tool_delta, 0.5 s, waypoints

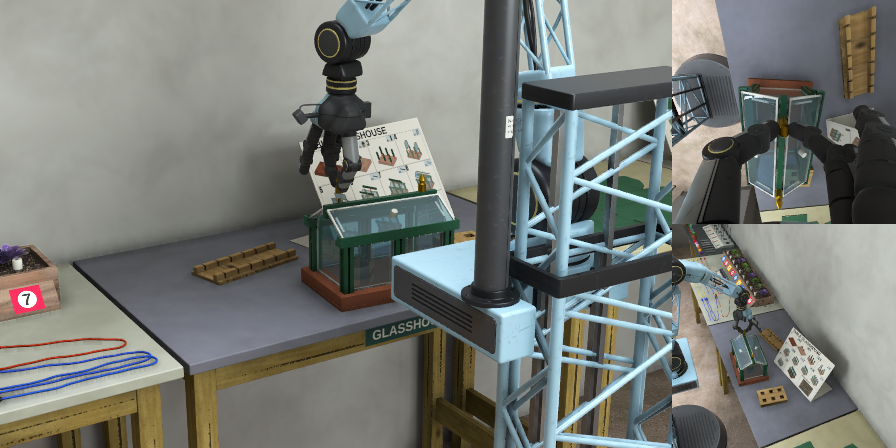R 3 545 1992, -3 100 5, -45 -6 89, 8, tips 0 -17 175, 30 99 175, 0 14 177, -30 99 175. Base. Camera 792, 0 31 95, 100 1 0

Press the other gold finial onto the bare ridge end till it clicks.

R498500504500499500492t500517493i500501499m500475489r500500499 B500500500
